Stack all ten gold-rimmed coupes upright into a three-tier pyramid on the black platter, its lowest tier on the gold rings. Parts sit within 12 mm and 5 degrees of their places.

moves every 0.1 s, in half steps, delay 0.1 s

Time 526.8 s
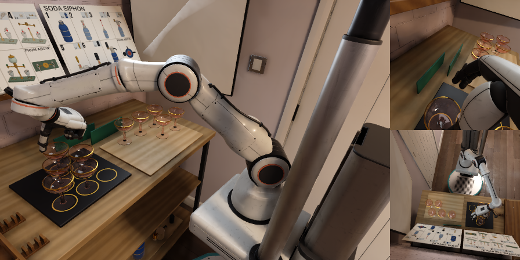C530 R391633444469594515545501589112t521499677i534633678m509633678r486557591l469556582e500546397

R577468564499516499500
R580482566500518497500l501499502
R580492569501520499500
R582496570501522499500
R580494569500522497500
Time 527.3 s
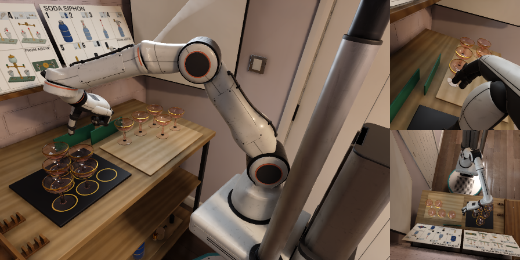C530 R414626464471594519560502580112t521499677i534633678m509633678r486557594l470555585e513534405

R582494570500522497500
R580494569501522499500
R580496569501522499500
R582496570500524497500
R580496569500522497500
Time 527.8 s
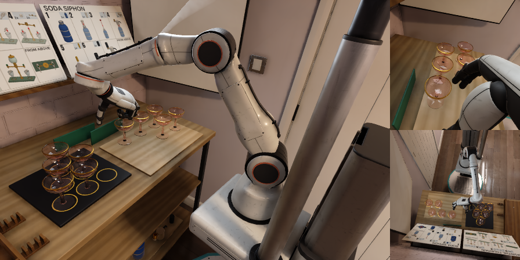C530 R436625483477594524575502566112t521499677i534633678m509633678r486557594l470555585e521529411

R580492569501522499500
R580492569501522499500
R579494568501520499500
R578504569501520499500
R578514569500520497500
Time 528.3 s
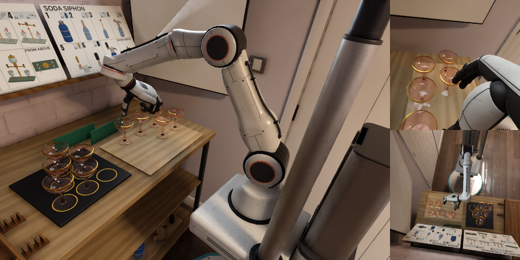C530 R455624501482594528586502552112t521499677i534633678m509633678r486557594l470555585e526528416

R575526569500518497500
R572532567501518499500
R566536559501516499500
R554534548501512499500
R534526531
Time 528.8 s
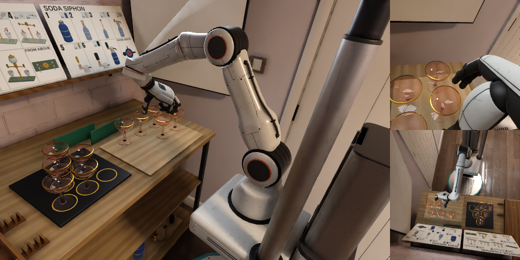C530 R475631519487595530593501537112t521499677i534633678m509633678r486557594l470555585e528530425

R519518517
R509510505
hold
hold
hold
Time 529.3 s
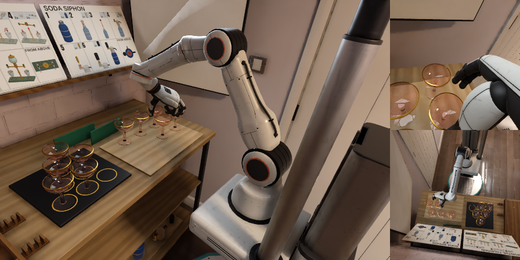C530 R480636524488595530594500535112t521499677i534633678m509633678r486557594l470555585e528531428

hold
R500498500
R499498499
hold
hold
hold
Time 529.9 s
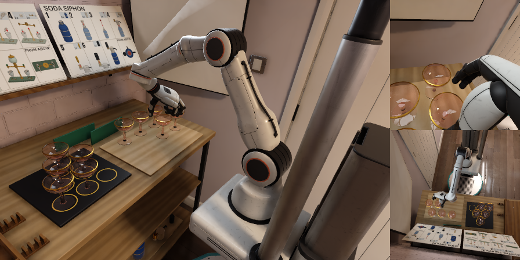C530 R480636524489595530594500534112t521499677i534633678m509633678r486557594l470555585e528531428

R503512500t500505500i500496500m500495500
R501524499
R501532499t500504500i500496500m500495500
R501532499t500504500i500496500m500495500
R501526499t500504500i500496500m500495500
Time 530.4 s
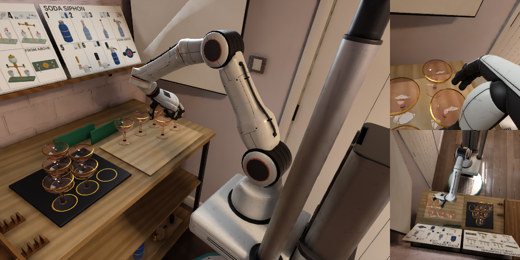C530 R479642524489595530594500534102t521504677i534629678m509627678r486557594l470555585e526533429

R501514499t500504500i500496500m500495500
Rt500504500i500495500m500495500
R503500500t500504500i500495500m500495500
Rt500504500i500495500m500495500
Rt500504500i500495500m500495500
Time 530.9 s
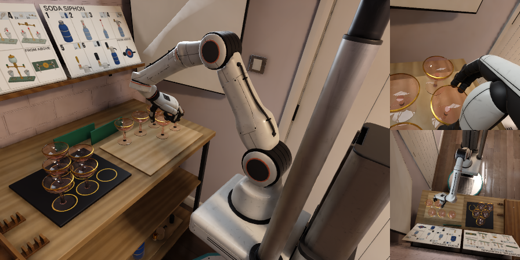C530 R479645524489595531594500535087t521511677i534620678m508618678r486557594l470555585e525534430

Rt500504500i500495500m500495500
Rt500504500i500495500m500495500
Rt500499500i499500500m501494500
Rt500502500i499499500m501499500
Rt500508500i500497500m500498499r500500498l500501498
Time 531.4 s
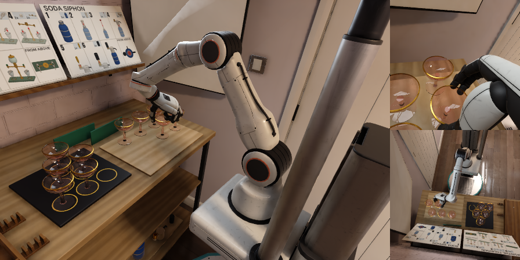C530 R480645524489595530594500535081t521512677i533617678m509612679r486557594l470555585e525534430

Rt501514500i500495500m500496499r500500496l501500496
Rt501514499i500494499m500494498r500500496l501501496
Rt501513499i499492499m500493498r500500496l501501496
Rr500500496l501501496
R501496499r500500496
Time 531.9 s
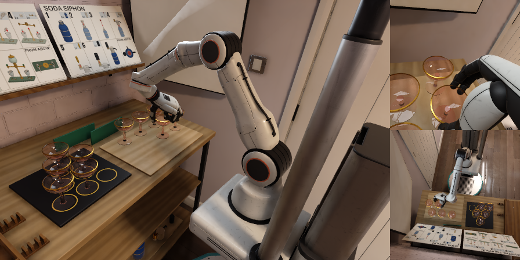C530 R479645524489595530594500535078t521515677i533615678m509612678r486557588l470557578e525534430

R501484499r500501496l500501497
R501468493r500501496l500500497
R496452475500494500500r499501496l500501497
R489444452500486500500
R481448432501474501500r499501497l500501498
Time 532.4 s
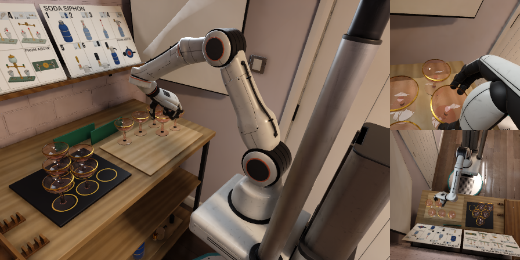C530 R478636518487595530592500540078t521515677i533615678m509612678r486558582l470558574e529529424

R476462422500466500500
R469474421500462500500i500493500r500502498l500501499
R465484426500462500500
R463490430500464500500
R464492433500464500500
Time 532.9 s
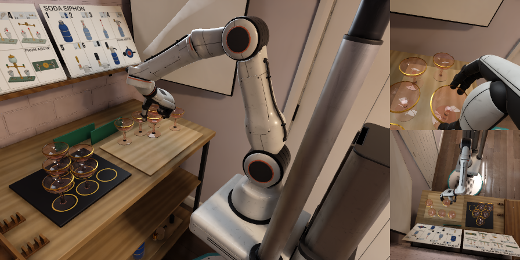C530 R468630498478594525573499568078t521515677i534615678m509612678r486560580l469559572e539520410

R467494435497462500500
R467494438497462500500
R467494438499462501500
R468494439499464501500
R468494439499462501500
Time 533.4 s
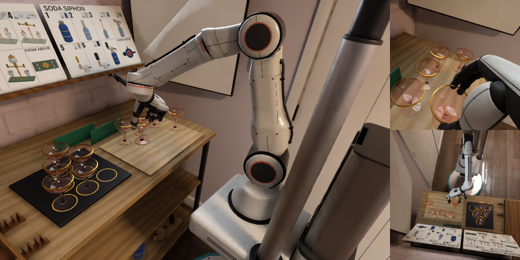C530 R458629480471594515545499589078t521515677i534615678m509612678r486560580l469559572e547517403

R465494440499462501500
R464494438499462501500
R464492438499462501500
R465498437499462501500
R462502434499464501500t502514499m499494499r499502499
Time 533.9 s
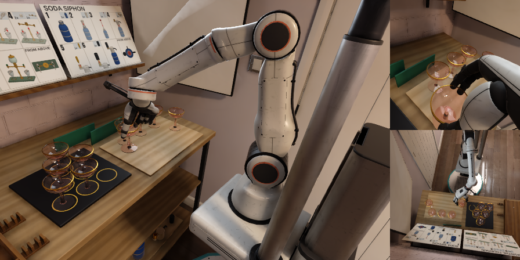C530 R447628462467594504510499600078t521515677i534615678m509612678r486560580l469559572e553515398

R461514433497464500500
R459522434499464501500
R461534436499466501500
R467538444499472501500
R478532462499484501500
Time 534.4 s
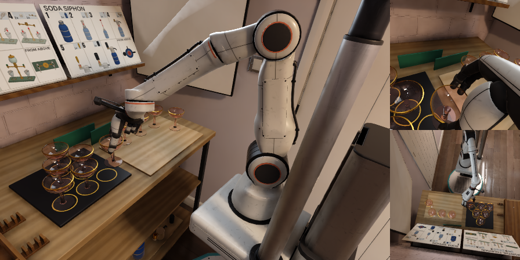C530 R437635445468595494480499598077t522515677i534616678m508612678r485561579l469559572e551515398

R490522481499494501500
R498512493
hold
hold
hold
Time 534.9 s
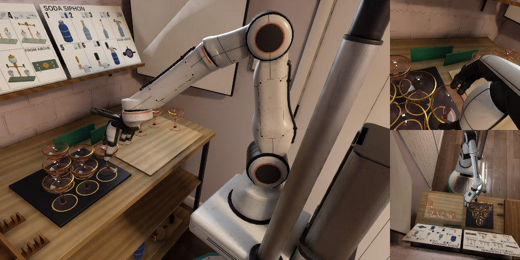C530 R435639441468594492476500597077t522515677i534616678m508612678r485561579l469559572e547516398

hold
hold
R503498503
hold
R503498503
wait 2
R500506500
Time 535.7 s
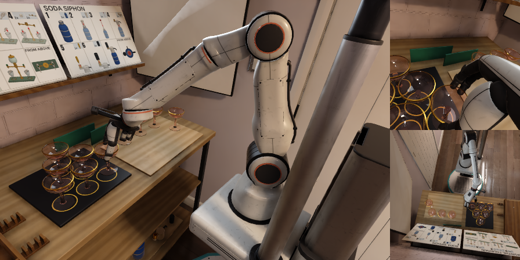C530 R435639441468594492476500597077t522515677i534616678m508612678r485561579l469559572e547516398

R499516499497500500500
R499520499
R499518499
R501514499500500500500
R501508499
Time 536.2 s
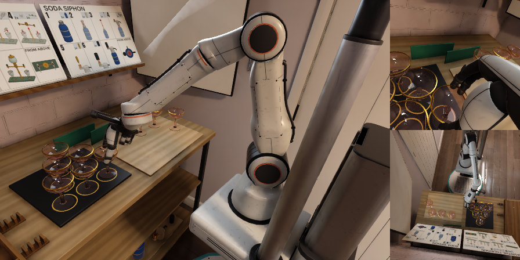C530 R434644441468594491476501597077t522515677i534616678m508612678r485561579l469559572e543517399

R503502500
hold
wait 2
R501502501t500506500i499496500m500497500
Rt499500500i500500501m500499500
Rt500499500i500501500m500501500
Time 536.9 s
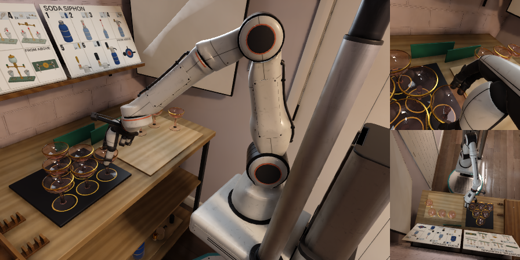C530 R434645441468594491476501597079t522514677i534616678m508612678r485561579l469559572e543517399

Rt500499500i500502500m500502500
Rt500498500i500503500m500503500
Rt500497500i500503500m500503500
R503498500t500493500i500508500m500511500r500498505l501498504
R503496500t500489500i500512499m500515500l500498504
R503484500t500490500i500512499m500515500r500497509l501497508
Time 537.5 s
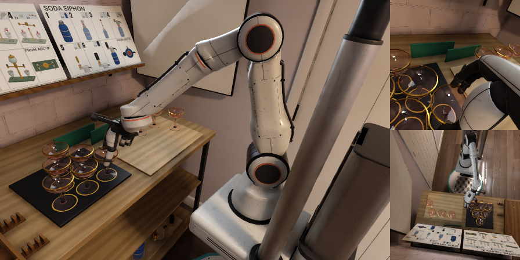C530 R434645441468594491476501597094t522508677i534624679m508622678r485560582l469558575e543517399

R501470501i500507500r500499506l500499505
R506458508500502500500r500500505l501500504
R514450520500506500500r500500503l501500502
R528448544500512500500r500500503l501500502
R542452564500520500500l501500502
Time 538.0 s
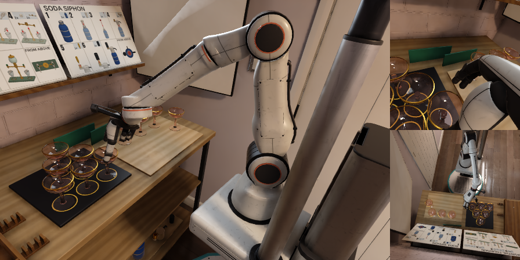C530 R436635444468594492479501598113t522499677i534633678m508633678r486558591l469556582e551515398

R551460578500526500500r500499502l501500502
R553468582500528500500
R553478588500530500500r500499501l500499501
R553490588503532500500
R555496589503536500500
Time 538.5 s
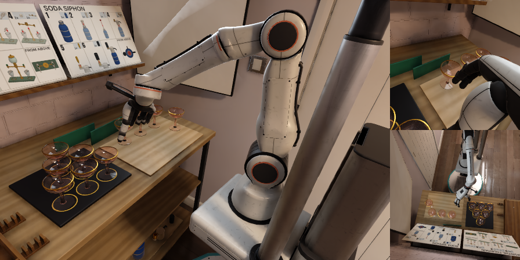C530 R449627466466594500504502600113t522499677i534633678m508634678r486557594l469555584e556515399

R553496588503536500500
R553496590503536500500
R552496589501536499500
R552496589501538499500
R552496589503538500500
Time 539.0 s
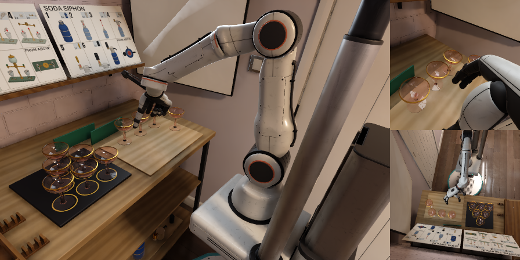C530 R464625491468594511536502593113t522499677i534633678m508634678r486557594l469555585e552516404

R552496589503538500500
R553494590503538500500
R552492586504536498500
R552494586504534498500
R550506588503532500500
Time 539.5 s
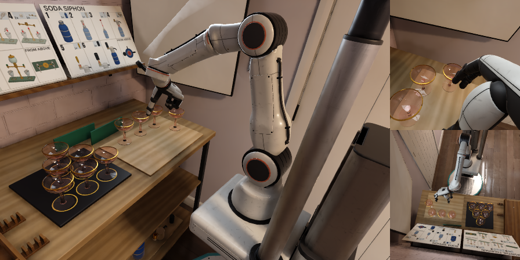C530 R476624513473594521563501577113t522499677i534633678m508634678r486557594l469555585e547518412

R549518589503532500500
R546526589503532500500
R543532587503530500500
R538534574503524500500
R532532561504518498500
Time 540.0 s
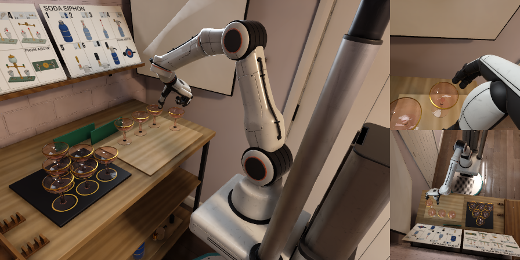C530 R489629538480594528583501556113t522499677i534633678m508634678r486557594l469555585e539526427

R522526541
R511520523
hold
R503502500500502500500
hold
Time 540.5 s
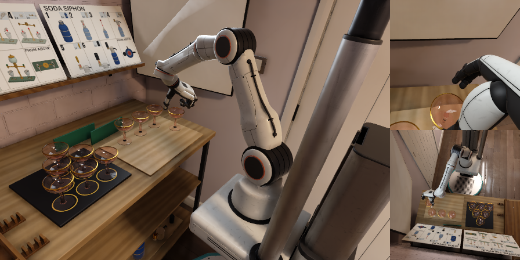C530 R495635548483594531587500549113t522499677i534633678m508634678r486557594l469555585e536531435

hold
hold
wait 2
R500498497
hold
hold
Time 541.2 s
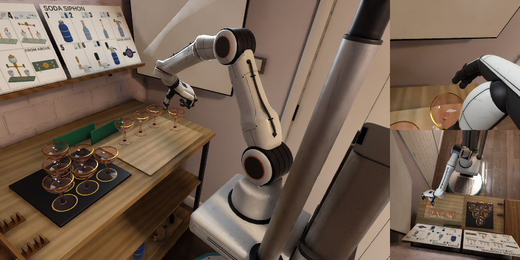C530 R494635548483594530588500548113t522499677i534633678m508634678r486557594l469555585e536531435

hold
R501512499t500505500i500496500m501495500
R503526497
R503534497t500505500i500496500m500495500
R501532499t499505500i500496500m500495500
R501526499t499505500i500496500m500495500
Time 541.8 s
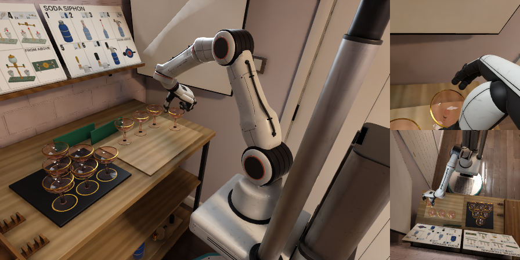C530 R494640548483594530588500548103t522504677i534629678m509629678r486557594l469555585e534532436

R503516497t500505500i500496500m500495500
Rt500505500i500496500m500495500
R501500499t500504500i500496500m500495500
Rt500504500i500496500m500495500
Rt500504500i500496500m500495500
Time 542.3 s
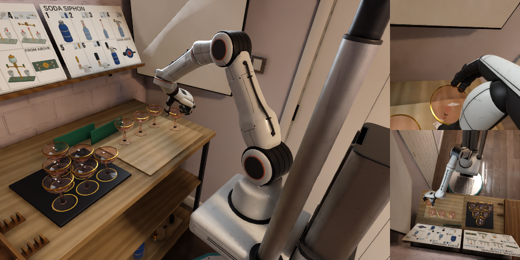C530 R495645548483594530588500548087t521512677i534622678m509619678r486557594l469555585e533534438

Rt500504500i500496500m500495500
Rt500499500i500495500m500495500
Rm500499500
Rt500504500i499500500m500499500
Rt501511500i500499500m500498500r500501497l501501497
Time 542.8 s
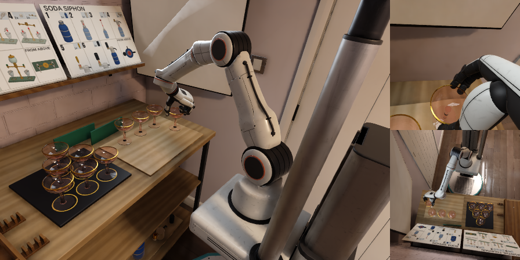C530 R495645548483594530588500548082t521512677i534617678m509614678r486557594l469555585e533534438

Rt501515500i500497500m500495499r500500496l501501496
Ri500495500m500494499r500500496
Rt500513499i499493499m500492498r500500496l501501496
Rr500500496
Rr500501496l501501497
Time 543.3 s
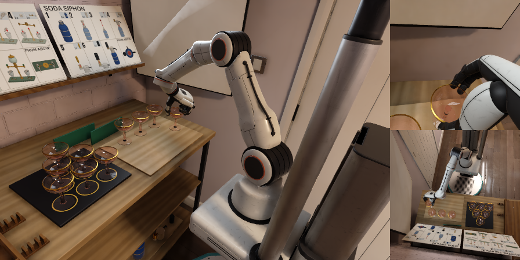C530 R495645548483594530588500548078t522515677i534617678m509614678r486557587l470557578e533534438

Rr500501496l500501497
hold
R501494499m500494499r500501496l500501497
R501482499
R500468494r500501497l500501497
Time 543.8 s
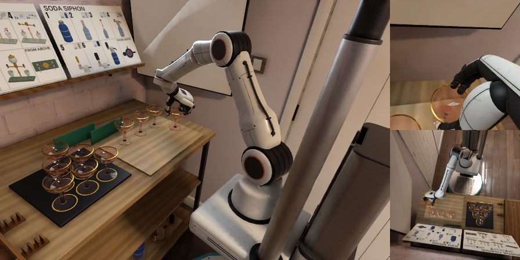C530 R495643548483594530588500548078t521515677i533617678m509614678r486559581l469559574e534533437

R493454472500496500500
R486444447500492500500r499502499
R479442425500488500500
R472446411500486500500
R464454406500484500500
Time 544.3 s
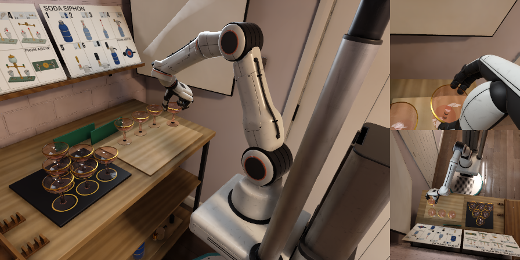C530 R490630533480593530583500555078t521515677i533617678m509614678r486560580l469559572e540524424

R455458403500480500500
R447468407499480499500
R441474407497480500500
R438478410497478500500
R435476410499476501500
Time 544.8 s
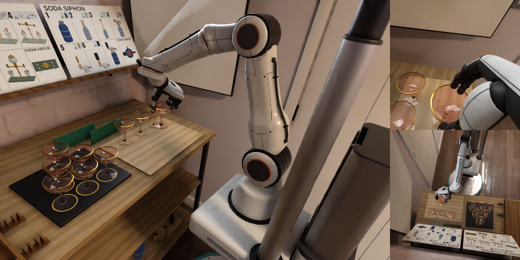C530 R476622510476593527573499568079t521515677i533617678m509614678r486560580l469559572e544519412

R438478413497476500500
R440476411497476500500
R440472409499476501500
R441472410499476501500
R441474410497474500500
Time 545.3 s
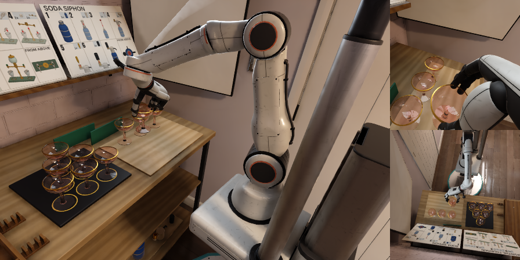C530 R457615483471593521555499584079t521515677i533617678m509614678r486560580l469559572e549516402

R440476409497474500500
R440476409497476503500
R437478409497474503500
R438480410497474500500
R437480411497476500500
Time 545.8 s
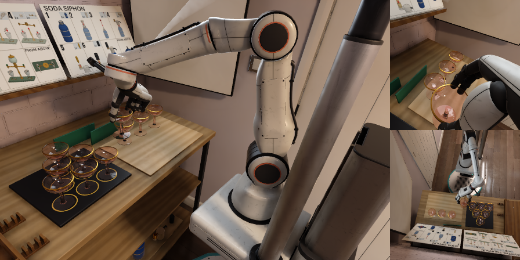C530 R440609458467594513534499594079t521515677i533617678m509614678r486560580l469559572e549516397

R437476411499478501500
R440474411499478501500
R438474410499476501500
R438480410499478501500
R440494411497480500500
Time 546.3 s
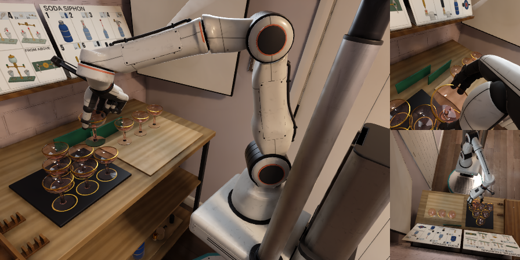C530 R425604435466594507517499599079t521515677i533617678m509614678r486560580l469559572e545517395

R441506413496480502500
R448522424497484503500
R457534437499486501500
R474534460
R486526480
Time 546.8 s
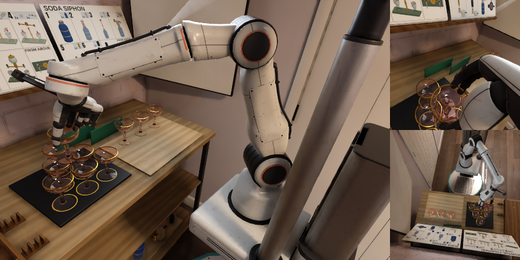C530 R410610414466594501502499600079t521515677i533617678m509614678r486560580l469559572e534520390

R495512493
hold
hold
Rt499513499i500495500r500501499
hold
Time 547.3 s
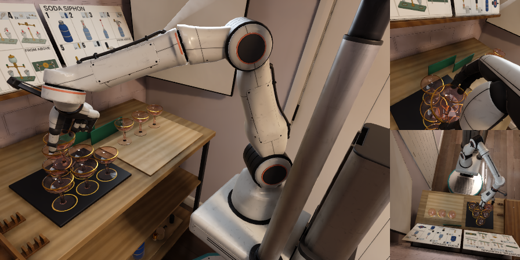C530 R409612413465594501502500600079t521515677i534617678m509614678r486561580l469559572e533521390

hold
R506498503
hold
R503496503
hold
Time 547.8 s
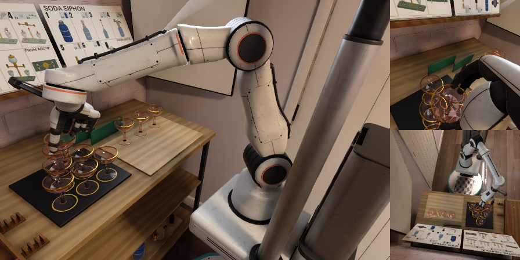C530 R409612413465594501502500600079t520516677i534617678m509614678r486561579l469559572e533521390

hold
hold
R504506501t502513499
R506516500
R506520500497500500500
R503518500
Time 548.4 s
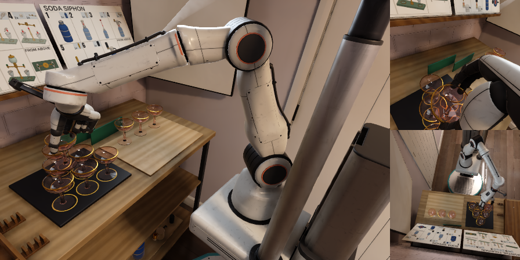C530 R409614413465594500502500600079t521516677i534617678m509614678r486561579l469559572e533521390

R504514501
R503508500
R503500500
hold
hold
R503502500t500510499i500496500m500495499
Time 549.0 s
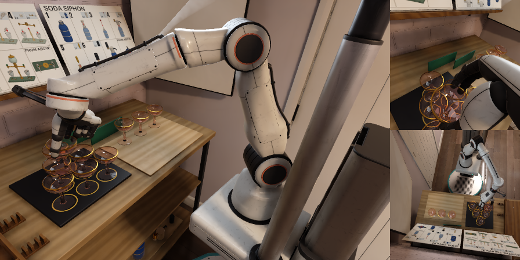C530 R409617413465594500502501600079t521516677i534617678m509614678r486561579l469559572e532521390

Rt500503500i500499500m500498500
Rt500499500i500501500m500501500
Rt500499500i500501500m500501500
Rt500498500i500502500m500502500
Rt500498500i500503500m500503500
Rt500495500i500506500m500507500r500499502l500499502
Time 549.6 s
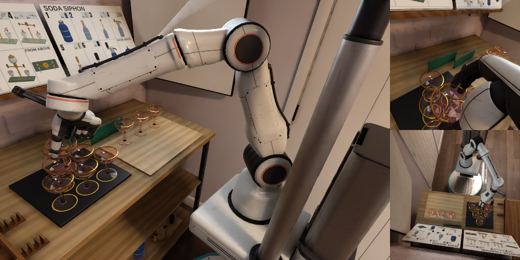C530 R409618413465594499502501600083t521513677i534619678m509616678r486561579l469559572e532521390

R501494501t500490500i500510500m500512500
R501482501t500488500i500512500m500514500r500497508l500499506
R504466504i499507500r500498506l502496506
R509450514500502500500l501498507
R514442529500508500500r500500503l501499506
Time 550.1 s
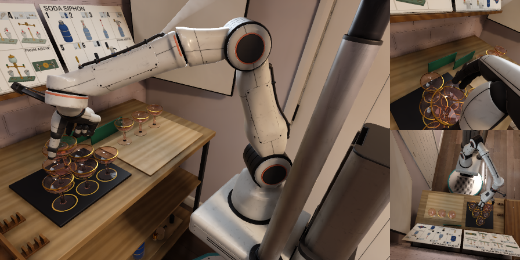C530 R409614413465594499502501600110t521501677i534633678m509632678r486558586l469557578e533521390

R523448558500516500500r500500503
R533462583500524500500r500500503
R540484600500528500500r500500503l501500501
R538500604501532499500r500500503
R538514601501534499500
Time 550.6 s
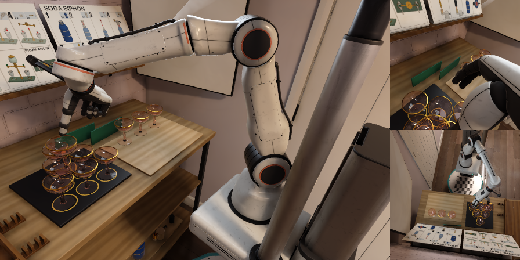C530 R416603431465594505519502598112t521500677i533633678m509633678r486558591l470555584e537519394

R537524603503534500500r500499502
R537528603503536500500
R538526598503538500500
R537528600503538500500
R537530600503538500500
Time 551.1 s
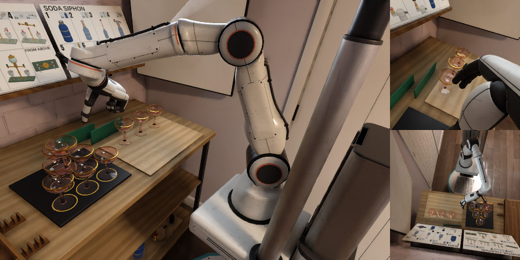C530 R427610461470594517552501585112t521500677i533633678m509633678r486557594l470555584e529523402

R537532600503538500500
R537532600503538500500
R535534599503536500500
R537534597503534500500
R537534597503534500500
